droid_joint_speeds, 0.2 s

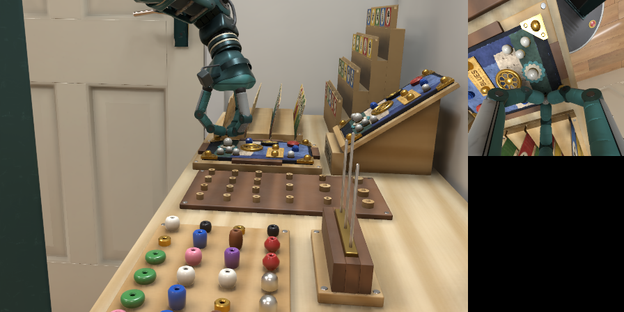R joints -35 -6 82 -35 -96 -60, 291 70 25, 0 0 -100, -13 99 0, 8, tips 0 -12 136, 10 6 136, -11 6 136. Torso joints 827. Base. Camera -110 -777 248, 42 86 -27, 90 -44 2

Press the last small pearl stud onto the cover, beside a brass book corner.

[0.01, 0.00, 0.01, 0.00, 0.00, -0.01, 1.00, 0.000, 0.000, 0.000, 0.000, 0.000, 0.000, 0.000, 0.000, 0.000, 0.000, 0.000, 0.000, 0.00]
